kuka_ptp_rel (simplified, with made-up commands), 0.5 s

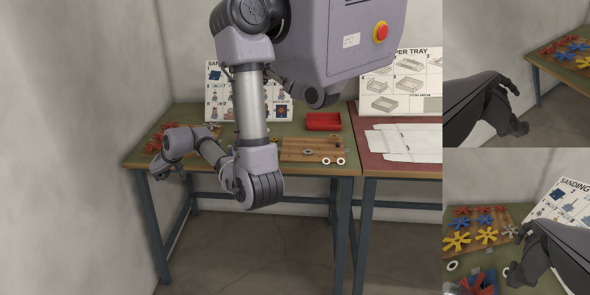R joints 21 -8 83 15 -71 3, 593 -120 917, -8 40 -91, 99 10 -4, 20, tips 15 22 108, 23 71 110, 5 43 74, -11 40 66, -27 38 59. L joints -24 10 118 -1 -55 48, 368 311 870, 16 -30 -94, -83 -55 4, 37, tips 15 -11 124, 24 -82 125, 5 -44 74, -11 -40 66, -27 -37 59. Torso joints 553. Base. Camera -593 643 1494, 77 -42 -47, -52 -85 -10

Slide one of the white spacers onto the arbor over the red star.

R: PTP_REL {A1 1.66, A2 1.07, A3 -19.29, A4 4.35, A5 16.52, A6 -6.46}
R: GRIP(20.2)
L: GRIP(37.1)
